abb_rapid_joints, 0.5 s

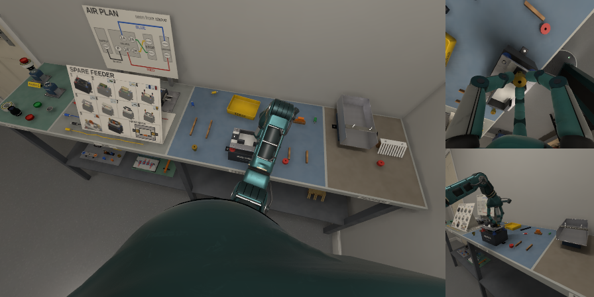R joints 32 28 87 9 -76 168, 526 -255 1009, 0 0 -100, -95 32 0, 23, tips 0 -20 152, 18 10 152, -16 9 152. Torso joints 809. Base. Camera 98 -11 1688, 51 -8 -86, -16 -99 0
MoveAbsJ [31.7,28.2,87.3,8.9,-76.3,167.9], vmax, fine, tool0;
g_MoveTo 22.8;
Set_thumb [0.0,-20.0,152.1];
Set_index [18.1,10.5,152.5];
Set_middle [-15.7,9.1,152.0];
Set_torso [808.8];
Set_base [0.0,0.0,0.0];

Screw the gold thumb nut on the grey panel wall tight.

MoveAbsJ [34.2,29.8,84.5,21.3,-80.4,148.8], vmax, fine, tool0;
g_MoveTo 29.0;
Set_thumb [0.0,-22.2,152.2];
Set_index [20.2,11.5,152.5];
Set_middle [-20.0,11.4,152.0];
Set_base [0.1,0.0,0.0];
